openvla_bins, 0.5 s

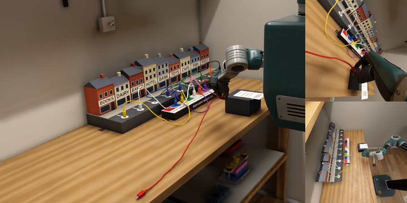R 270 -21 1342, 34 74 58, -60 -31 74, 0, tips 15 36 124, 16 58 126, 6 44 64, -10 41 57, -21 40 52. Base. Camera 550, -8 -94 -32

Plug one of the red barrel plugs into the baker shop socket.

70 82 160 103 137 194 0 129 129 128 128 128 128 128 129 127 128 131 126 127 129 127 128 128 128
